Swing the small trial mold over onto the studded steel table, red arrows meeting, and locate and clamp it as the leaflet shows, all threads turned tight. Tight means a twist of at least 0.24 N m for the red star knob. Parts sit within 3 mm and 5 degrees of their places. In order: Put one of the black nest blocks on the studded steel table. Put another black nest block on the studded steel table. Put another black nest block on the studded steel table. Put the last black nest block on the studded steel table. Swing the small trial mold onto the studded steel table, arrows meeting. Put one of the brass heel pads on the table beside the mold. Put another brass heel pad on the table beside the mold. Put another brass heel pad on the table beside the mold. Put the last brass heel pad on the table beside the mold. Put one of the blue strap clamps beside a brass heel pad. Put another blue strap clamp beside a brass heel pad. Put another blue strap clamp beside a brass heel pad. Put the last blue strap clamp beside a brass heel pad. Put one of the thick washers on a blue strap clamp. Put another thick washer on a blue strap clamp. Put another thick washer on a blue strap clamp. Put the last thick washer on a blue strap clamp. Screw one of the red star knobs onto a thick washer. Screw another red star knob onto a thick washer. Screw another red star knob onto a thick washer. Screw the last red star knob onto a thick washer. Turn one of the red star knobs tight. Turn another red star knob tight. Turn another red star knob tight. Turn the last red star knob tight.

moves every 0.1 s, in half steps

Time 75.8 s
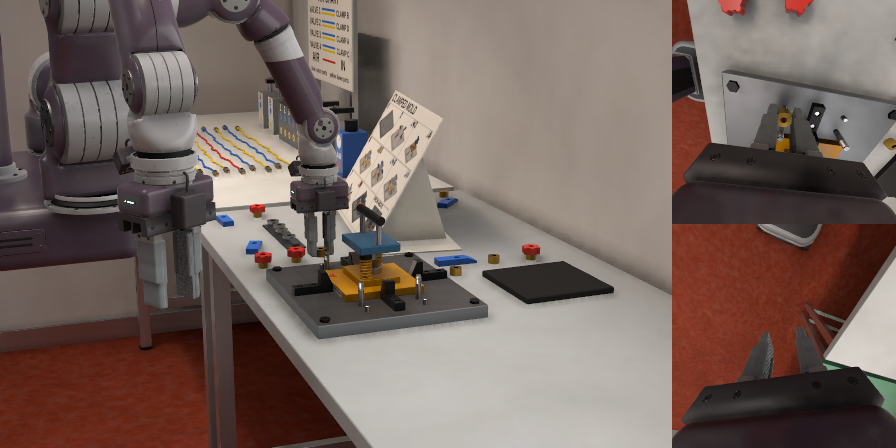C515 R455593525500600500567500575034e435481563 L494635711500600500595500530021e458520699

L500508500
L498510500
L498510498
L498510500
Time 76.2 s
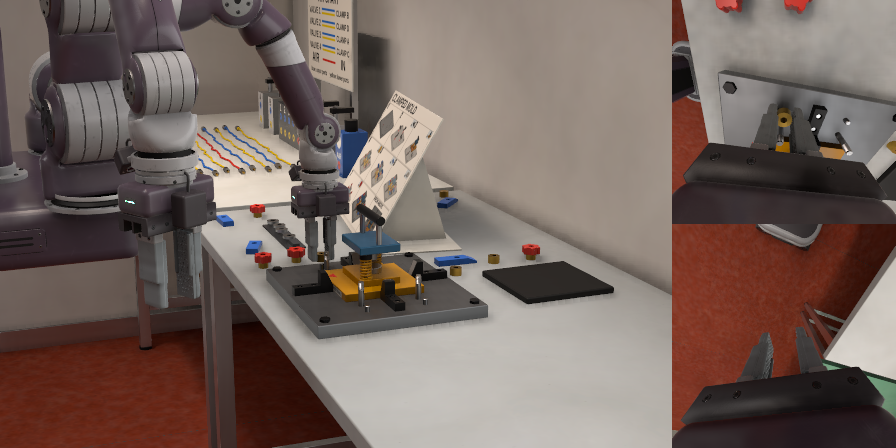C515 R456593525500600500567500575034e435481563 L494637710500600500595500530021e458522699

L498508500
L498508502
L498508500
L498508500
